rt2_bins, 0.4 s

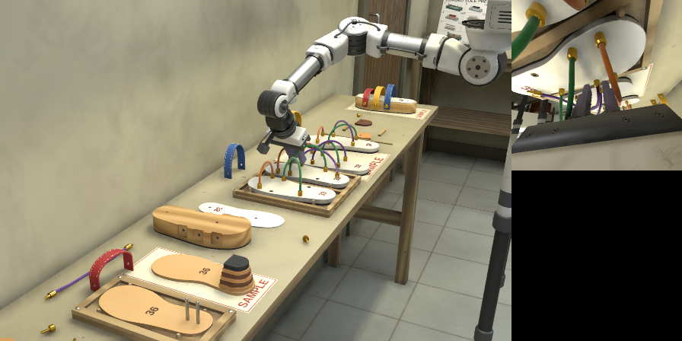R 681 193 60, -11 -55 -83, 98 -19 -1, 21. Base. Camera 74 1677 659, 42 -83 -37, -89 -45 0

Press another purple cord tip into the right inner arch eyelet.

0 121 137 175 155 122 137 207 128 128 128
